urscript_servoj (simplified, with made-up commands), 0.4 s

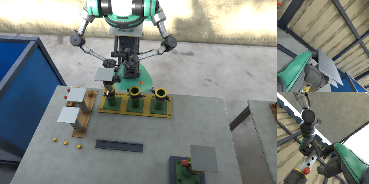R joints 50 32 -86 97 -93 -82 108, 539 -36 228, 100 0 8, -8 15 99, 31, tips 15 24 125, 24 70 126, 7 69 125, -10 41 66, -21 39 59. L joints 57 33 -56 97 9 -21 133, 651 -27 303, 32 -94 -9, -95 -32 0, 43, tips 14 -20 124, 24 -78 126, 6 -78 125, -10 -43 56, -22 -42 51. Torso joints 209. Base. Camera 1294 248 1074, -58 -7 -81, -10 99 -1
right: servoj([0.8714, 0.5577, -1.5080, 1.6938, -1.6146, -1.4344, 1.8854])
right: rq_move(173)
right: set_thumb([0.015, 0.024, 0.125])
right: set_index([0.024, 0.070, 0.126])
right: set_middle([0.007, 0.069, 0.125])
right: set_ring([-0.010, 0.041, 0.066])
right: set_little([-0.021, 0.039, 0.059])
left: servoj([1.0012, 0.5702, -0.9697, 1.6857, 0.1573, -0.3740, 2.3184])
left: rq_move(142)
left: set_thumb([0.014, -0.020, 0.124])
left: set_index([0.024, -0.078, 0.126])
left: set_middle([0.006, -0.078, 0.125])
left: set_ring([-0.010, -0.043, 0.056])
left: set_little([-0.022, -0.042, 0.051])
set_torso([0.209])
set_base([0.000, 0.000, 0.0000])

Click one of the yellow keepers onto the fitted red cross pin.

right: servoj([0.8716, 0.5580, -1.5078, 1.6947, -1.6146, -1.4343, 1.8848])
right: rq_move(174)
right: set_index([0.024, 0.071, 0.126])
right: set_little([-0.021, 0.039, 0.060])
left: servoj([1.0023, 0.5724, -0.9718, 1.6874, 0.1594, -0.3779, 2.3178])
left: rq_move(68)
left: set_thumb([0.015, -0.005, 0.124])
left: set_index([0.024, -0.088, 0.126])
left: set_middle([0.006, -0.089, 0.125])
left: set_ring([-0.010, -0.041, 0.063])
left: set_little([-0.022, -0.040, 0.056])
set_base([0.000, 0.000, 0.0002])
